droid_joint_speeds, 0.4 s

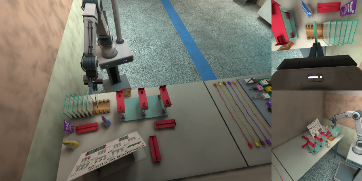R joints 12 21 -8 100 -6 53 -7, 540 -188 1122, 6 -17 -98, -16 -98 16, 4. Torso joints 593. Base. Camera 1059 -78 1825, -50 17 -85, 35 94 -1

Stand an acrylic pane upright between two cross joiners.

[-0.96, -0.22, -0.05, 0.35, -1.33, -0.10, 0.96, 1.00, 0.000, 0.000, 0.000, 0.002]
